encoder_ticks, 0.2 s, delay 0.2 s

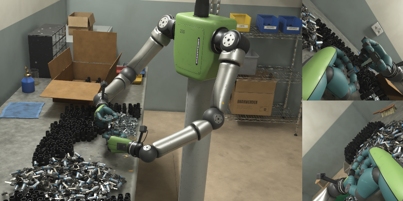R joints 31 21 -45 78 118 -30 1, 573 50 166, -20 97 -14, 98 20 1, 8, tips 17 30 107, 18 62 108, 6 45 64, -10 42 57, -22 42 52. L joints 28 14 -25 53 123 -61 -19, 572 28 102, -32 -95 -1, -95 32 -4, 1, tips 18 -34 106, 19 -57 107, 7 -45 63, -10 -42 56, -22 -42 51. Camera 1420 1349 865, -59 -73 -36, -79 61 4
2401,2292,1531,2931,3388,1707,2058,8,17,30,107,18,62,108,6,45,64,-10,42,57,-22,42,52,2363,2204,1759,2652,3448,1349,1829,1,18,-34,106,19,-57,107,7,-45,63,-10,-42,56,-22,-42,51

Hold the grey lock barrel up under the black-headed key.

2402,2289,1529,2917,3390,1700,2065,0,17,33,105,19,57,107,6,45,64,-11,43,57,-21,41,52,2363,2205,1759,2652,3448,1349,1829,0,18,-38,104,19,-52,105,7,-45,63,-10,-43,56,-22,-42,51
